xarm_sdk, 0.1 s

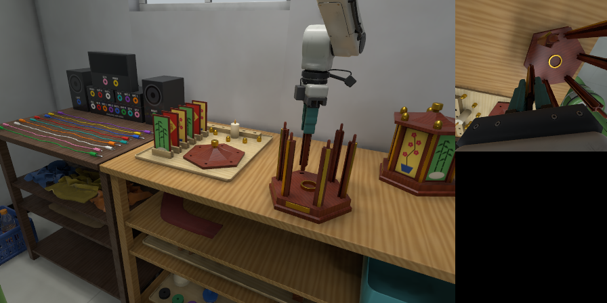R 631 -393 177, 0 0 -100, -89 -45 0, 18. Base. Camera -140 -536 415, 82 42 -39, 46 -89 3
arm.set_servo_cartesian([631.0, -393.1, 176.7, 179.9, -0.1, -63.3])
arm.set_gripper_position(165)
base.move(0.0, 0.0, 0.0)

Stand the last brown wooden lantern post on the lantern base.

arm.set_servo_cartesian([631.5, -393.2, 161.6, 179.9, -0.3, -63.3])
arm.set_gripper_position(83)
base.move(0.0, 0.1, 0.0)
